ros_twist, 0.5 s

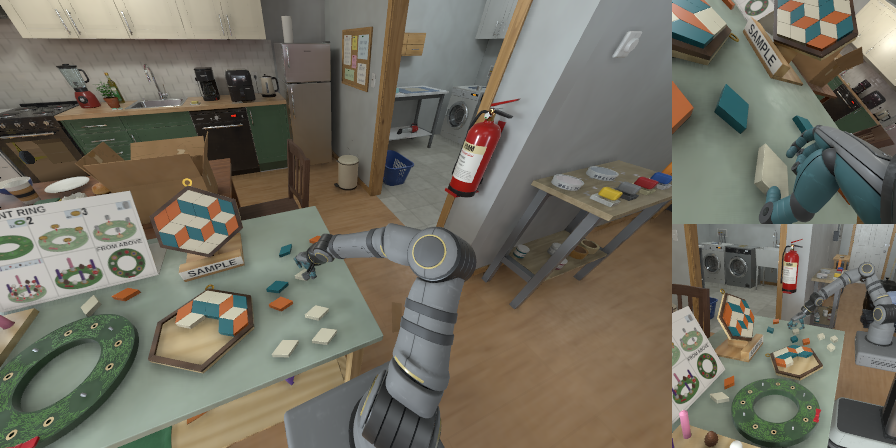R 529 33 819, 0 0 -100, 92 39 0, 27, tips 13 12 90, 13 67 92, 6 36 62. Base. Camera 19 126 1448, 72 -29 -63, -38 -93 0

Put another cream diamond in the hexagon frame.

twist: {linear: {x: 0.000, y: 0.000, z: -0.011}, angular: {x: 0.00, y: 0.00, z: 0.00}}
gripper: {position: 0.027}
thumb: {thumb_x: 0.000, thumb_y: 0.002, thumb_z: 0.000}
index: {index_x: 0.000, index_y: -0.004, index_z: 0.000}
middle: {middle_x: 0.000, middle_y: 0.000, middle_z: 0.000}
cmd_vel: {linear: {x: 0.000, y: 0.000}, angular: {z: 0.000}}
